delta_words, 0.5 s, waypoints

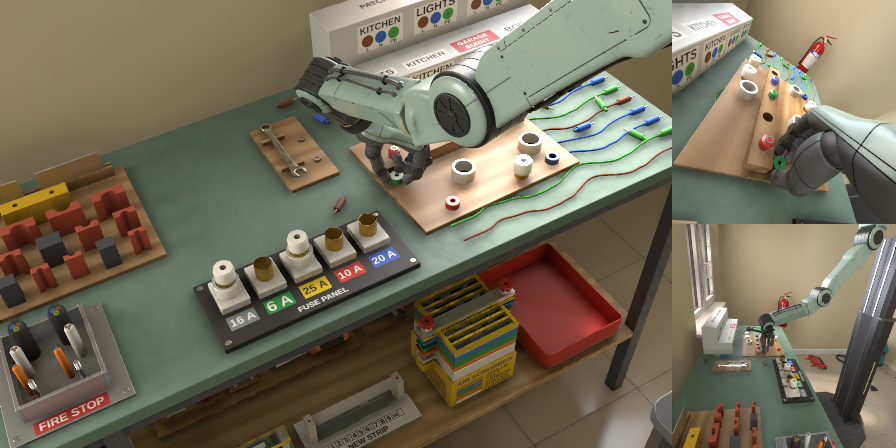R 53 938 1042, 0 100 0, 98 0 18, 19, tips 19 35 148, 31 74 150, 8 71 150, -13 48 76. Base. Camera 975, -4 71 70, 100 6 0

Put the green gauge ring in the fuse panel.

R up 39 near 1 tipaway 0 close 16t501509498i499496499m500495498r500501495
